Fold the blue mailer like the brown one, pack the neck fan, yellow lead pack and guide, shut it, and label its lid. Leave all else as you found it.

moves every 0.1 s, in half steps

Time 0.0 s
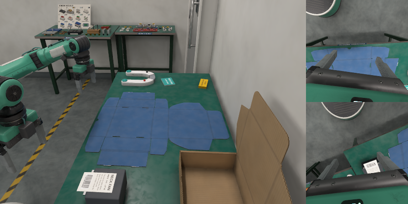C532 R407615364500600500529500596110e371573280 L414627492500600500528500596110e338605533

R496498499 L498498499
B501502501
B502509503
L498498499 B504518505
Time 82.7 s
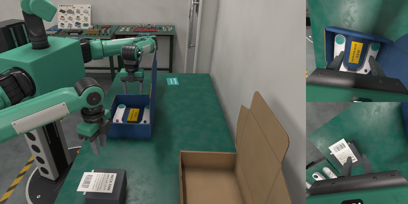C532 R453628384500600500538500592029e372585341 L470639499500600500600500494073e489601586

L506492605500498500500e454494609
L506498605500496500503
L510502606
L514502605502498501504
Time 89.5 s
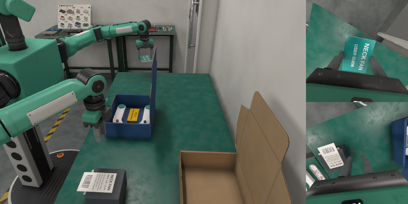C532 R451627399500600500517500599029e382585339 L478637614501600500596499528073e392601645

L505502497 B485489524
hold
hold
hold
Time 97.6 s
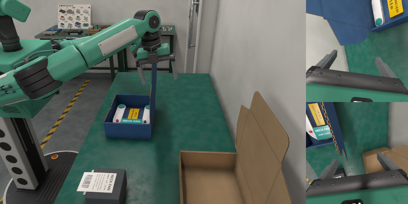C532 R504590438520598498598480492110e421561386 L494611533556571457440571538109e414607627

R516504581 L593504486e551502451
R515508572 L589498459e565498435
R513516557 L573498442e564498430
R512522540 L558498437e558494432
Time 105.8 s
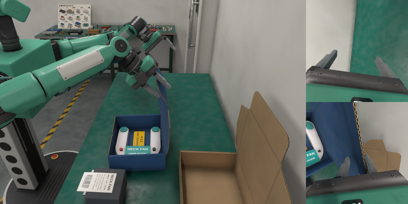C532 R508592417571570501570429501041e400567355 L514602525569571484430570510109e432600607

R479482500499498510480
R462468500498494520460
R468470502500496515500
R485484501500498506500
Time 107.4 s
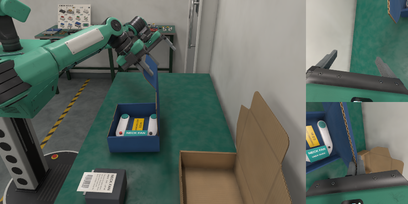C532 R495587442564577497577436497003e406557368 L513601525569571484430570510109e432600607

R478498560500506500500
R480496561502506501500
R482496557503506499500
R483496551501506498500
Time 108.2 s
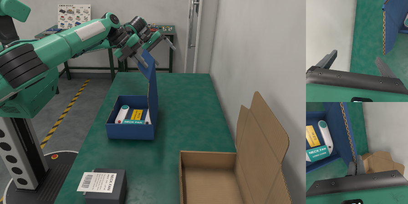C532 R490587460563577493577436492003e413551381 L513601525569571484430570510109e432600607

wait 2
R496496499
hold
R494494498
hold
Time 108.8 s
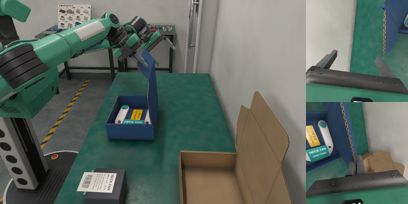C532 R490587460564577493577436492003e412551381 L513602525569571484430570510109e432600607

hold
hold
R505504497499500485500e497500495
R514512494499500470500
R525514495497500463500
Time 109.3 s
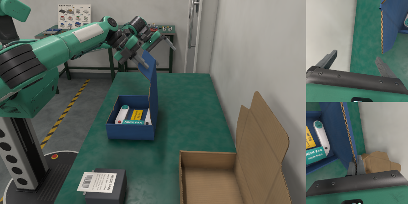C532 R492588459571570493570429493003e412552380 L513601525569571484430570510109e432600607

R533512494496500461500
R539514498496498461500
R540516494496500461500
R533520496498500461500
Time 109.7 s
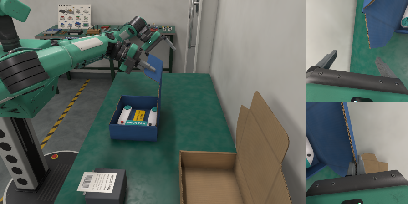C532 R500591459588546491546411496003e414556379 L513601525569571484430571510109e432600607

R527522496496500465500e518528504
R518524497498500468500e517528506
R507528498498500472514 Le501492496
R496536499
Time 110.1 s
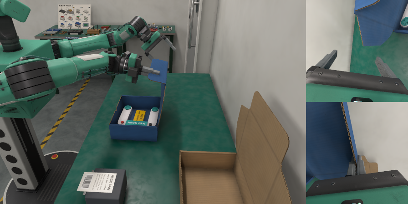C532 R504595458597520491520402498013e417561380 L513602525569571484430570510109e432600607

R488542498500500506527
R484548499501500523500
R482550498503500537500
R485542500504500541500
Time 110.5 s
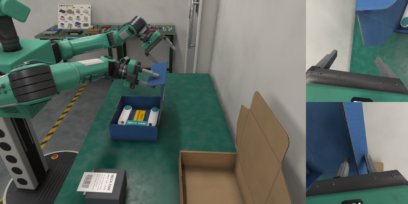C532 R502602458596528491527404497042e418563379 L513601525569571484430571510109e432599607

R490530499504500541500
R492518498502500539500
R492506499504500535500e496484505
R479482500502500532500
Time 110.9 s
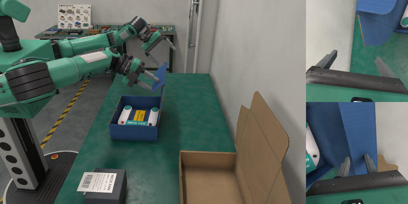C532 R500607459584554492554416495041e417561379 L513602525569571484430570510109e432599607

R464460501503500530519
R451454503503500524500
R449456502503502518540
R455466502501500511526
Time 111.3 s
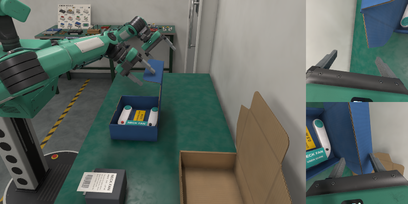C532 R491598459573568493568427493079e413554379 L513602525569571484430570510109e432599607

R466476502500500506500
R479486501
R491494501499500502500
hold
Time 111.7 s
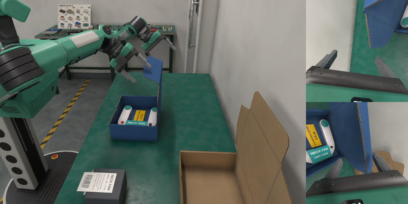C532 R486595460571571493570429494085e411552378 L513601525569571484430570510109e432599607

hold
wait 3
R499500497
hold
hold
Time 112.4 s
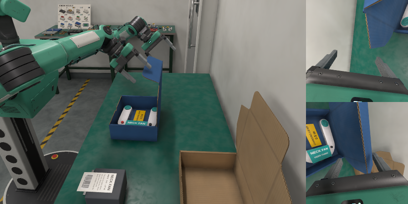C532 R487595460570571493570429494085e411552378 L513601525569571484430570510109e432599607

hold
R500498473500498500504 L501498498
R501496444503498499510 L506498496
R504496415503496499500e463522433 L509498490
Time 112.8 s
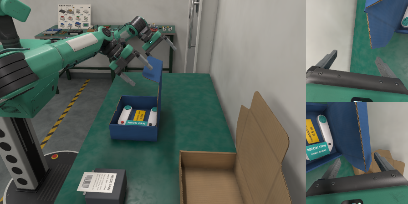C532 R487595452571570495570429494095e409554373 L515602524569571484430570510109e432599607

R507496401502496501506e454524426 L511496491
R512496397502496501500e454532428 L513496492
R524500400502494501506e458536436 L513498492
R541504410503494499500 L514500494
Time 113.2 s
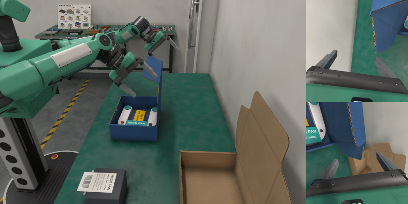C532 R492595430571571499571429496107e399560358 L518601523569571484430570510109e434599604

R556508417503496499503 L514498496
R568510425500496500500 L512498495
R574512433500496500500 L510498495500502500500
R574514452503496499500 L509498497
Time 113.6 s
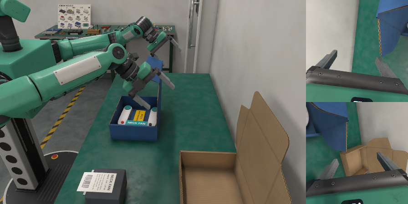C532 R507598415570571502571430497110e398567353 L521601521569571484430570510109e435599602

R570516472503496499500e530516518 L507498498
R556516495 L505498497
R537510508 L503498497
R518504510 L501498498
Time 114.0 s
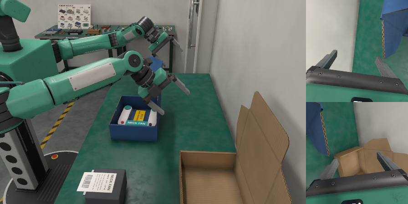C532 R518602413570571503571430498110e403570357 L523602521569571484430570510109e436599601

hold
hold
hold
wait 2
R499498502
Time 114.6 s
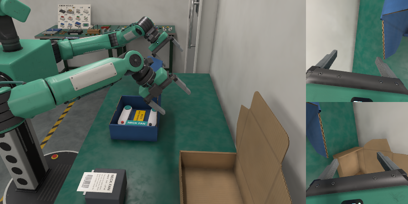C532 R518601414571571503571429498110e404570358 L523601521569571484430570510109e436599601

hold
hold
R497498501
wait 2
R483498520 L483498488
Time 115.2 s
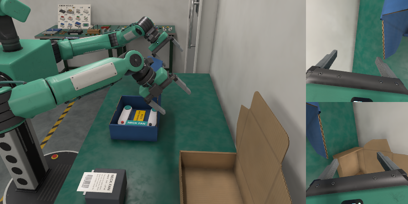C532 R518601414571571503571429498110e404570358 L522601521569571484430570510109e436599601

R467498538 L466498476
R455496536 L454498479
R448498523 L452500487e496494507
R444500524500498500500 L450502486e496494507
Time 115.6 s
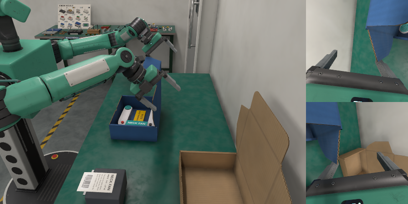C532 R509601420571571503571429499110e402568357 L513602517569571484430571511109e436598602

R440502531 L448504479
R445504541 L452504472
R452504550e502488507 L457504463
R463504557 L464504457
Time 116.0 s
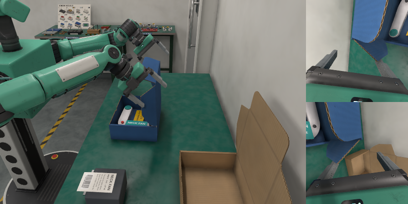C532 R498602428571571503571429499110e399566355 L503602511569571484430570511109e436598601

R473504558 L470504455500498500500
R486502550 L479502460
R494500538 L490500467498500499500
R498500527502496501500 L495500477498504499500
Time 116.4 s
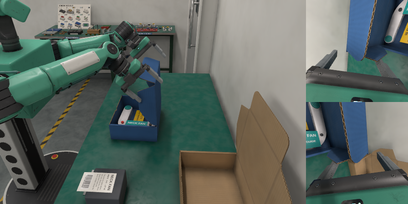C532 R496603438571571503571429499110e403564360 L500603503569571484430570511109e439598596

R500500519504488501495 L497500484497510501496
R500500515506478502500 L496500486496522505500
R498502512505470504500 L496502486494530504500
R498502508506478502500 L496502492495522503500
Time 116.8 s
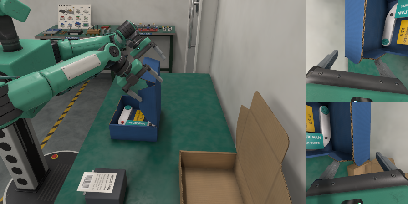C532 R496603440567572517572431509105e403567358 L500604500563572472431569521105e438600597

hold
L498498499
L498498499500500500500
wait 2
R497498503501494503497 L497500497497508501497e499500504
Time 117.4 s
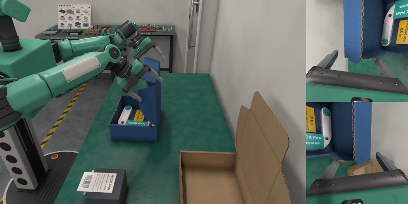C532 R496603440567572519572431510105e402568357 L500604500562572471431569522105e438601597

R496500505501486503500 L498500493497516503495
R496502505503482503500 L498502493497520503500
R496502505503480503500 L496502492497522503500
R496500507505474504500 L494502492496528505500
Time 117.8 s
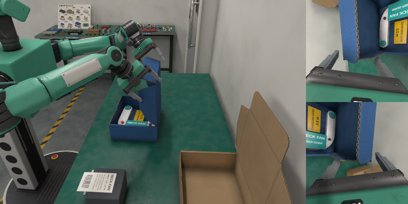C532 R495604441562573528572432518102e402570355 L499604499556573461433567531100e437602599

R492502512507466504500 L493500489494534504500
R489502513507462504497 L489504488494538506500
R487504515507462504500e506530496 L485506489494538506500
R484506516507462504500e507528498 L481506488494538506500
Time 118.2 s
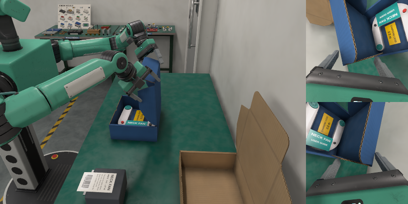C532 R494605444550574546567434534100e402576353 L497605496540574445440566546100e436606600

R480508517507462504500 L476508488496538507500
R477510518506462506500 L475510488496538507500
R473514519504462506500 L472512489494538506500
R469518517504460506500 L467516491494538506500e502518492
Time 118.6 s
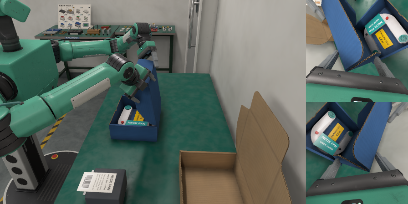C532 R489607447532573561558434548100e404583353 L492608494519573434452565559101e437610599

R463522517506460506500 L462520494494538504500
R452528518506462506500 L452526493494538504500
R445534522505462504500 L444532490496538505500
R446542518501466492500 L446540493497532495500
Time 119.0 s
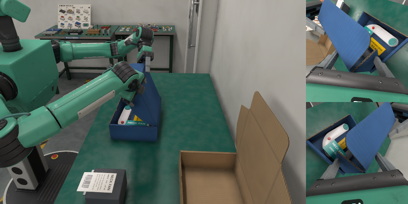C532 R481613450510571570544434560100e405591353 L483614492496571430468566568101e436616599

R451550514498472480496 L453548497497526482495
R459560510497476478500e486530485 L461558502497524476500
R467568504497476478490e487530487 L469566505497524476484
R478570495497476478489 L480570508499524479500
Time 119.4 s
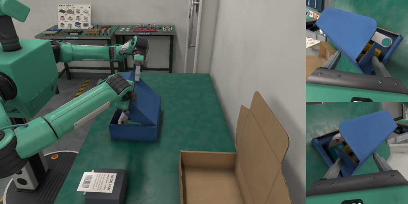C532 R473623452507570571524430567089e402597349 L475624492493571430489570571088e432624603

R489564488497480478490 L493566515499520479490
R499552483499488485486 L502552520498512487487
R502540480 L506540521
R503522484 L506522514501502498497
